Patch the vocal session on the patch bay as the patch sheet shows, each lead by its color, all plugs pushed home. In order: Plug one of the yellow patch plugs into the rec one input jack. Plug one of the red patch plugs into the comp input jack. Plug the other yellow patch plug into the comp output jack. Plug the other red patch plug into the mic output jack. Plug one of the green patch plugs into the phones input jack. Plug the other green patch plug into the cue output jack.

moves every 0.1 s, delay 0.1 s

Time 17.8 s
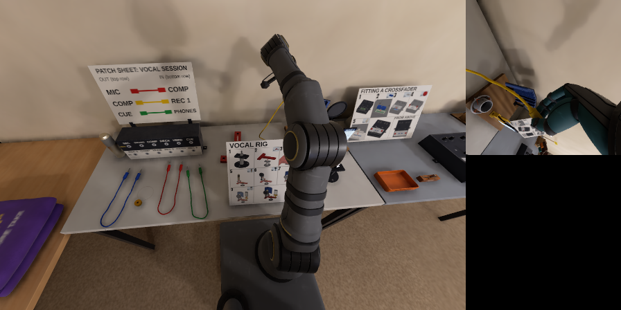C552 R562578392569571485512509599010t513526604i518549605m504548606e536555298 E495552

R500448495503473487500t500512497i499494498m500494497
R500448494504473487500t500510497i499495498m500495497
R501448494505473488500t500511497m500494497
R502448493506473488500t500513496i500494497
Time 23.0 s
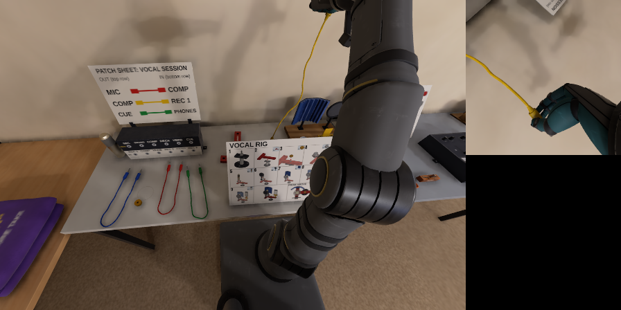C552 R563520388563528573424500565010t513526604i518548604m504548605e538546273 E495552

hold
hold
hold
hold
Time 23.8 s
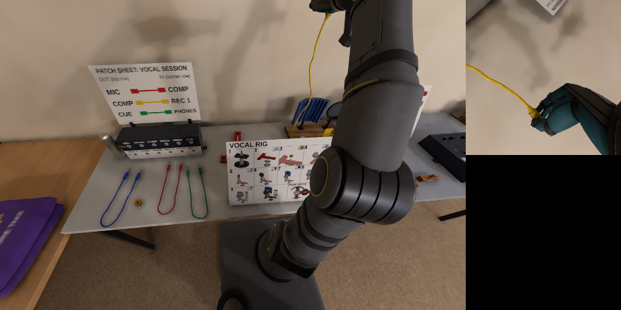C552 R563520388563528573424500565010t513526604i518548604m504548605e538546273 E495552

hold
hold
hold
hold
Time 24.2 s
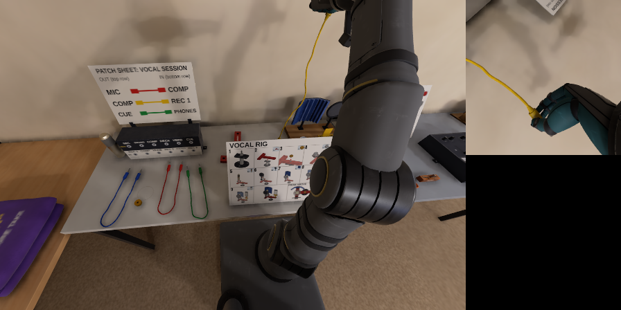C552 R563520388563528573424500565010t513526604i518548604m504548605e538546273 E495552

hold
hold
hold
hold
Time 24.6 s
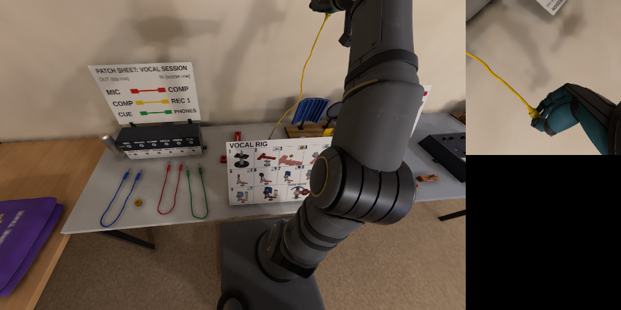C552 R563520388563528573424500565010t513526604i518548604m504548605e538546273 E495552

hold
hold
hold
hold
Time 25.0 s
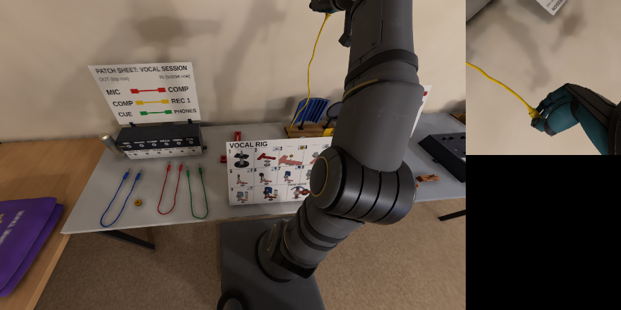C552 R563520388563528573424500565010t513526604i518548604m504548605e538546273 E495552

hold
hold
hold
hold
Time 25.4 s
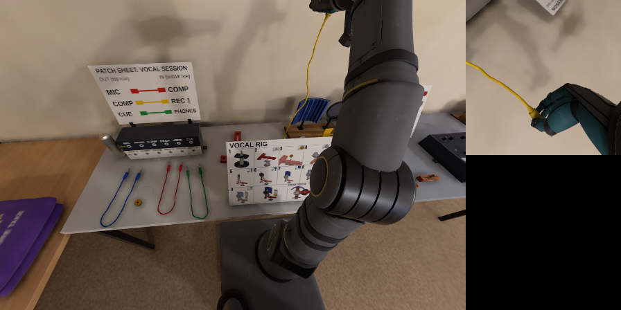C552 R563520388563528573424500565010t513526604i518548604m504548605e538546273 E495552

hold
hold
hold
hold
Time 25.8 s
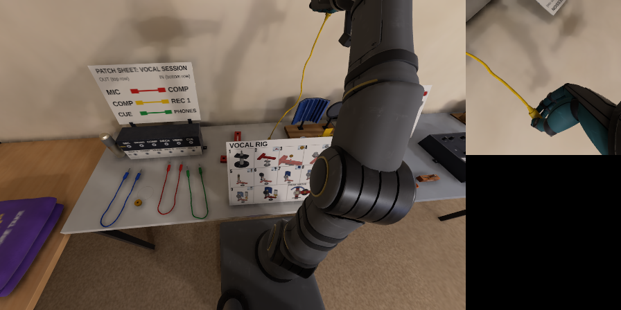C552 R563520388563528573424500565010t513526604i518548604m504548605e538546273 E495552

B500502500
Ri499494498m500494497 B500508500
B499518500
B498529501
